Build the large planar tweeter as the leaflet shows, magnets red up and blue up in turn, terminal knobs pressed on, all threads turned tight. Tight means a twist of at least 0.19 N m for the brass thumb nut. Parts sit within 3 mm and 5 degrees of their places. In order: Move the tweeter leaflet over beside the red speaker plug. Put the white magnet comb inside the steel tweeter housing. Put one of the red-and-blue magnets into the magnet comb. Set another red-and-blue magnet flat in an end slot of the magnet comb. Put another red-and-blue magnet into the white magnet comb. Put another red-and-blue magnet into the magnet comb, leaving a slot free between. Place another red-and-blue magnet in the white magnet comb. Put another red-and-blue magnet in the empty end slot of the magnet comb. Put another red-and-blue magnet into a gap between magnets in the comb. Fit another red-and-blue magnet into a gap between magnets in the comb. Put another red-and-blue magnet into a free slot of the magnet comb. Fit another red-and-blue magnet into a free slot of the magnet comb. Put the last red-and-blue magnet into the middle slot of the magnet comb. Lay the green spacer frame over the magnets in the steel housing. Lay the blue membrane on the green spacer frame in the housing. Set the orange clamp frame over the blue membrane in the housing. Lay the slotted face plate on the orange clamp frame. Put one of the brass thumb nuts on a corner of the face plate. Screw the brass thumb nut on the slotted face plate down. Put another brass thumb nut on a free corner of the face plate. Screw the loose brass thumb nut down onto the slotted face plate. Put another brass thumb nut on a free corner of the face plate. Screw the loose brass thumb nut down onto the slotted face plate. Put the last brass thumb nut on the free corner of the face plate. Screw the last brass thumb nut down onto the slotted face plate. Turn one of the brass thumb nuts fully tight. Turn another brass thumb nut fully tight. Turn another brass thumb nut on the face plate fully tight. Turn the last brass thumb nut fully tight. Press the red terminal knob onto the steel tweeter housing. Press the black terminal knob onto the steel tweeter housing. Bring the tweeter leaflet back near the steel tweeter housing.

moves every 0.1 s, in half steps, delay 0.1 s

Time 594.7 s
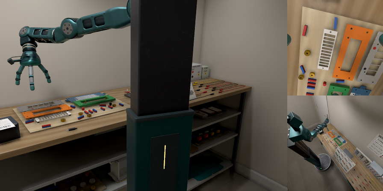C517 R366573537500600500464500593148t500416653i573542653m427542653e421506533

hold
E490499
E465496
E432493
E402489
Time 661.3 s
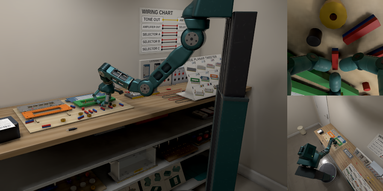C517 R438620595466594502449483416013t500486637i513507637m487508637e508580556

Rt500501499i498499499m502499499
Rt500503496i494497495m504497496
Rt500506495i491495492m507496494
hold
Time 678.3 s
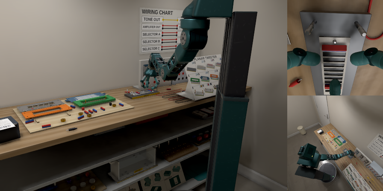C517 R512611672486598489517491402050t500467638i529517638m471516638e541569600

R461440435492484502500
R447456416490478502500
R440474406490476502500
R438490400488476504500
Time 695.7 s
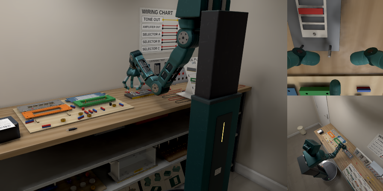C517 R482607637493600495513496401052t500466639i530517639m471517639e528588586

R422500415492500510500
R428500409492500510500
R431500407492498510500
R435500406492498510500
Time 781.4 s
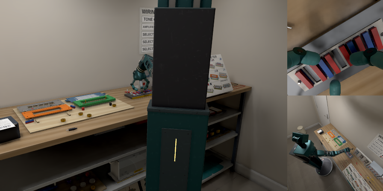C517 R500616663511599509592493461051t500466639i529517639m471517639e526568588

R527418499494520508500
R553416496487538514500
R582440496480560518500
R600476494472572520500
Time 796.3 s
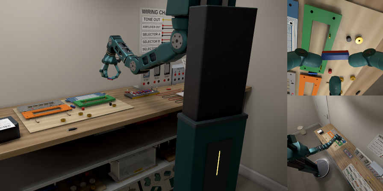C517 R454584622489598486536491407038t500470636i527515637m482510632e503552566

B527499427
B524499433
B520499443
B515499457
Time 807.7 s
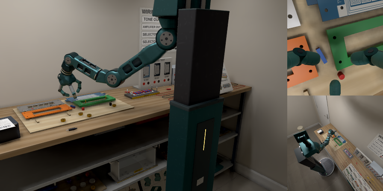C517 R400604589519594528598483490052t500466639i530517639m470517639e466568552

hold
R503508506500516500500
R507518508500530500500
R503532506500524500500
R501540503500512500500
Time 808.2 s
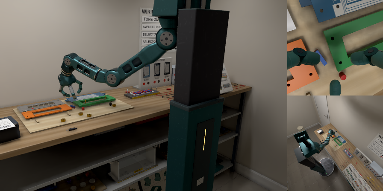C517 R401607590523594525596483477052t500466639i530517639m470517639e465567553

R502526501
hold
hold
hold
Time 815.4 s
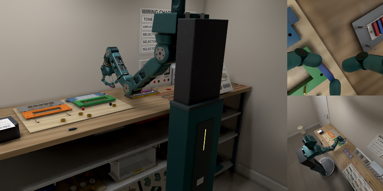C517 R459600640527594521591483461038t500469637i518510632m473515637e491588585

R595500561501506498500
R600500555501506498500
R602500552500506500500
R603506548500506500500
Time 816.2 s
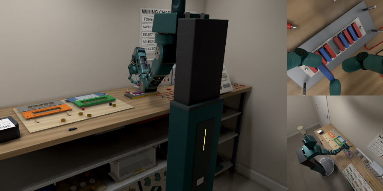C517 R502605664529594518587483453038t500469637i518510632m473515637e515589595

R520548517
R505528504
hold
R500498500
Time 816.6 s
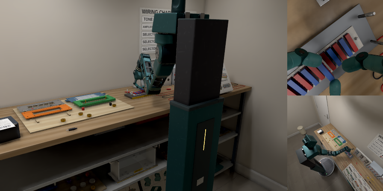C517 R506614667529594519586482453038t500469637i518510632m473515637e517591593

hold
R500502500500500503500
R499508502498500509500
R499516502496498515500
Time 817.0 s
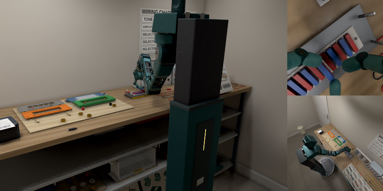C517 R506614667528594519587484453038t500469637i518510632m473515637e518591593

R500518500497498513500
R500516500
R500510500499500502500
hold
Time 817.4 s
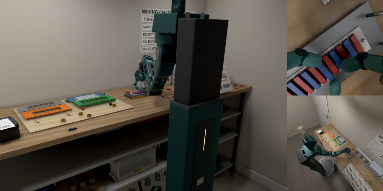C517 R506617667521596517588489454038t500469637i518510632m473515637e520592593

hold
hold
R500502500
R500504500t500506497m507496497
R500504500t500502499m502498499
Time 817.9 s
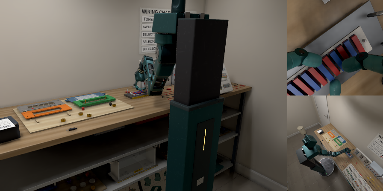C517 R506618667521596517588489454038t500469637i518510632m473515637e520592593

Rt500499501m499500500
Rt500498502i501501500m499501500
Rt500498502i502501500m498501501
Rt500498503i507504502m497502503
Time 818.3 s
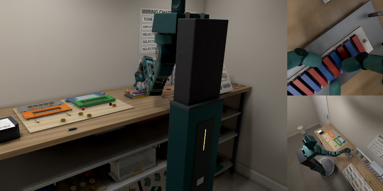C517 R506618667521596516588489454040t500468638i518510632m473516637e520592593

Rt500498501i509505505
Rt500499500i509505506
hold
hold
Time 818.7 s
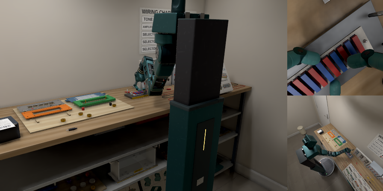C517 R506618667521596517588489454050t500466640i527516638m470517639e520592593

hold
R500492500
R500484500
R500488500
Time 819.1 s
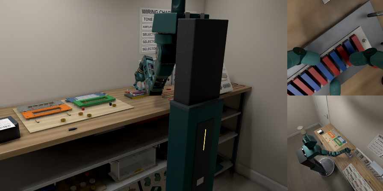C517 R506617667521596516588489454051t500466639i529517639m470517640e520592593

R500496500
Ri501501501
hold
R500496500
R500476500
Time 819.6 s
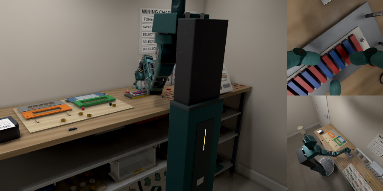C517 R506616667521596516588489454052t500466639i530517639m470517640e520591594

R500458500
R500452500
R500458500
R500474500
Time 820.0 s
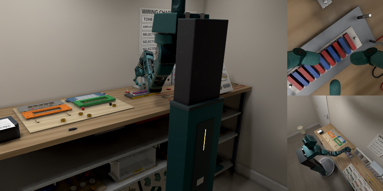C517 R506607667521596517588489454052t500466639i530517639m470517640e519588597

hold
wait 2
Rt500498502i502501502m498501502
Rt500487509i511506509m489506509
Rt500471514i527515514m474515514
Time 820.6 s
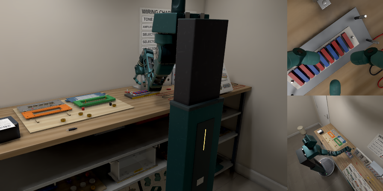C517 R506606667521596516588489454060t500462643i533519643m467519643e519587598

Rt500461510i536521510m464521510
Rt500465503i531518503m469518503
Rt500478499
hold
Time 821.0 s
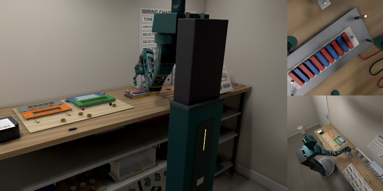C517 R506606667521596517588489454147t500418653i571541653m429541653e519587598

hold
hold
hold
R478498486499496502500t500504500i498499500m502499500
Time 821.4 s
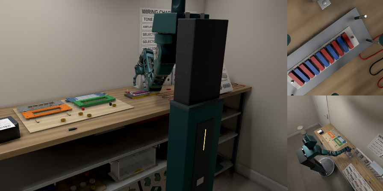C517 R506606667521596517588489454148t500415652i572542652m427542652e519587598

R455496470496490502500
R431496455493486502500i498499500m502499500
R413500445490484502500
R407500440491482505500
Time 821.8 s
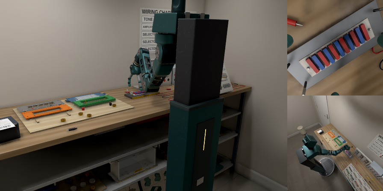C517 R492605658518597514592488463145t500419652i570540653m430541653e512588595

R405500439491480505500
R405500439491480505500
R406500441491480505500
R405500439491480505500
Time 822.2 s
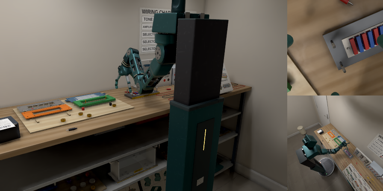C517 R471605645513599510597490478145t500419652i570540652m430540653e503589590

R405498439492480506500
R406498441492480506500
R404500440492480506500
R405500439492480506500
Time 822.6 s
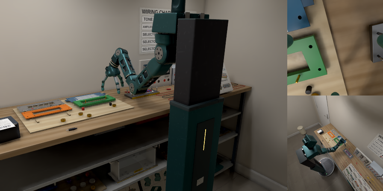C517 R450605632508600505600493494145t500419652i570540652m430540653e493588586

R407500440492480506500
R408500441494480508500
R413500445494482508500
R431500455495486506500
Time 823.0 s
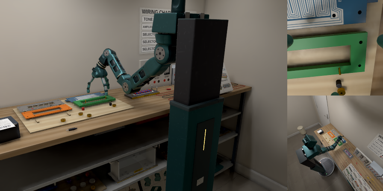C517 R432605620503600502600497507145t500419652i570540652m430540653e486586582

R450498469496490505500
R474500484
R494500495500498503500
hold
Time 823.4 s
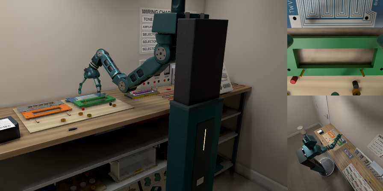C517 R423605614501600500599499514145t500419652i570540652m430540653e480584579

R502500501
R500502500
R500518500
R502536501
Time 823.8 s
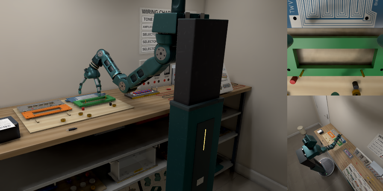C517 R423606614500600500599500514145t500419652i570540652m430540653e481585579

R502544501
R500540500
R500536500
R500528500
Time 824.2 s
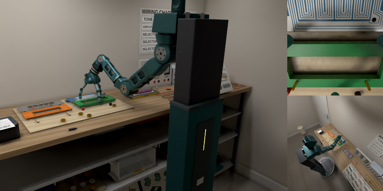C517 R423615614500600500599500514145t500419652i570540652m430540653e483588577

R500516500
hold
R500500500
Rt500502500i498499500m502499500
Rt500507500i493496500m507496500
Rt500511500i490494500m510494500
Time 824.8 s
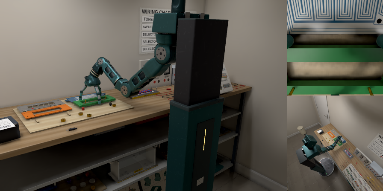C517 R423617614500600500599500514139t500422653i567539653m433539653e484589577

Rt500510500i490494500m510494500
Rt500497500i497498500m502499500
Rt500499501i495497502m509495503
Rt500505502i489494503m514492504
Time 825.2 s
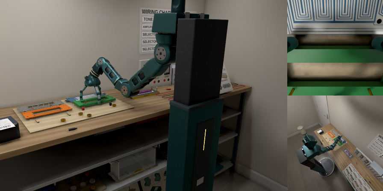C517 R423618614500600500599500514133t500425653i563536652m434538652e484589576

Rt500511503i485491503m518489504
Rt500510502
hold
hold
R502470501
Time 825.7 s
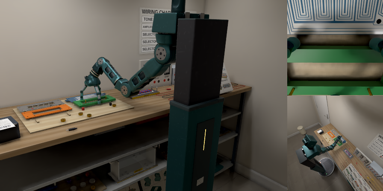C517 R423617614500600500599500514127t500429654i560534654m434538652e484589577

R508440506498500499500
R535428527i488493501
R567436551
R587456568
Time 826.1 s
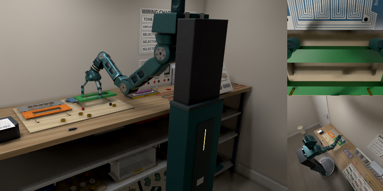C517 R428606618500600500599500514127t500430654i559534654m433539652e485584583

R594474574
R597490574500502500500
R596496575
R595498577500502500500
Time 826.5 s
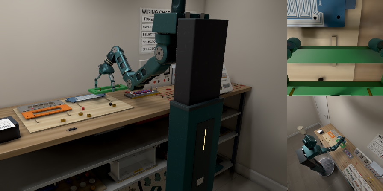C517 R449601634500600500599500513126t500430654i559534654m433539652e496583593

R592496580502504501500
R592496580502504501500
R593496579502504501500
R597498574501502498500
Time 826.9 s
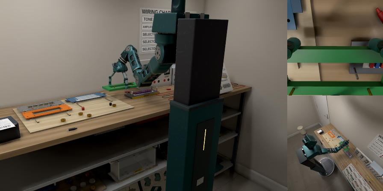C517 R469601652498600500599502511126t500430654i559534654m433539652e508578602

R594500566500500497500
R578500550498498496500
R555500534
R528498516
